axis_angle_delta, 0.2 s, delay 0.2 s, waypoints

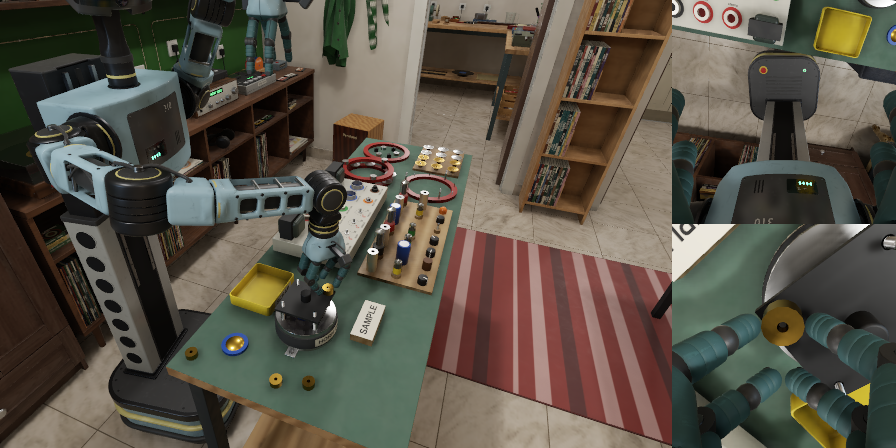R 570 -195 106, 0 0 -100, -72 -69 0, 25, tips 19 -21 131, 19 20 131, -19 8 128, -19 -9 128. L 411 -1 510, 0 0 -100, 0 -100 0, 112, tips 19 66 131, 19 -66 131, -19 -66 131, -19 66 131. Base. Camera 702 -811 680, -14 82 -56, 98 19 3

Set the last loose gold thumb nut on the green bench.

right position: 1.7 0.6 0.0; rotation: 0.00 0.00 -1.00 55.8; gripper: 2.4; thumb: 0.0 0.1 0.0; index: 0.0 -0.3 0.0; middle: 0.0 0.7 0.4; ring: 0.0 -0.6 0.4
left position: 0.0 0.0 0.0; rotation: -0.79 -0.60 0.13 0.1
base: 0.0 0.0 0.0
